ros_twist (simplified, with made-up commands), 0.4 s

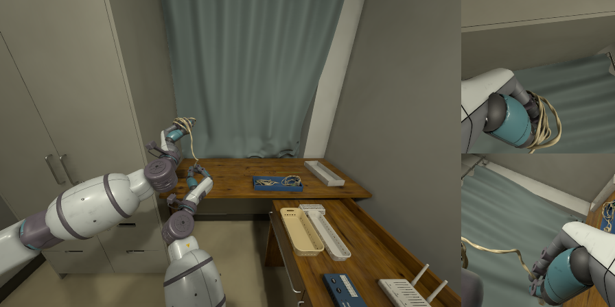R 771 157 445, 87 44 24, 44 -90 4, 0, tips 22 46 154, 30 64 155, 6 62 155. L 811 175 639, 65 -60 47, -68 -73 0, 0, tips 21 -54 152, 30 -65 156, 6 -56 152. Base. Head 0 23. Camera 179 0 770, 92 0 -39, 0 -100 0

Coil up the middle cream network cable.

right_twist: {linear: {x: 0.000, y: 0.003, z: -0.037}, angular: {x: 0.00, y: 0.00, z: -0.35}}
right_gripper: {position: 0.000}
right_thumb: {thumb_x: 0.000, thumb_y: 0.000, thumb_z: 0.000}
right_index: {index_x: 0.000, index_y: 0.000, index_z: 0.000}
right_middle: {middle_x: 0.000, middle_y: 0.000, middle_z: 0.000}
left_twist: {linear: {x: 0.000, y: 0.000, z: 0.000}, angular: {x: 0.00, y: 0.00, z: 0.00}}
left_gripper: {position: 0.000}
left_thumb: {thumb_x: 0.000, thumb_y: 0.000, thumb_z: 0.000}
left_index: {index_x: 0.000, index_y: 0.000, index_z: 0.000}
left_middle: {middle_x: 0.000, middle_y: 0.000, middle_z: 0.000}
cmd_vel: {linear: {x: 0.000, y: 0.000}, angular: {z: 0.000}}
head: {pan: 0.00, tilt: 0.00}
